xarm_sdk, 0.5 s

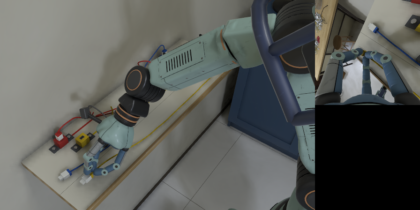R 451 252 42, 20 63 -75, -8 -75 -65, 7, tips 0 -22 146, 3 0 145, -9 1 143. Base. Camera 65 558 728, 39 -60 -70, -84 -55 0
arm.set_servo_cartesian([451.4, 251.6, 41.8, -138.9, -5.7, -11.2])
arm.set_gripper_position(41)
arm.move_thumb(0.0, -21.9, 146.4)
arm.move_index(3.3, 0.0, 144.6)
arm.move_middle(-9.1, 0.6, 143.3)
base.move(0.0, 0.0, 0.0)

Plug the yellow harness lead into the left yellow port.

arm.set_servo_cartesian([490.3, 227.6, 79.9, -160.0, -34.7, 21.2])
arm.set_gripper_position(24)
arm.move_thumb(0.0, -21.6, 146.5)
arm.move_index(-6.8, -2.4, 139.1)
arm.move_middle(-0.3, 0.8, 139.3)
base.move(0.1, 0.0, 0.0)
